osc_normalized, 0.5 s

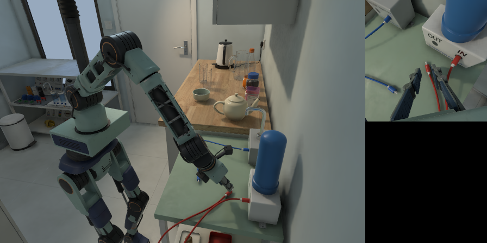R 621 12 72, 26 45 -85, 87 -50 0, 30. Camera 753 -616 716, -37 78 -50, 91 41 -4

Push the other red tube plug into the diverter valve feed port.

[0.047, 0.065, -0.245, 0.027, -0.013, 0.030, 0.57]
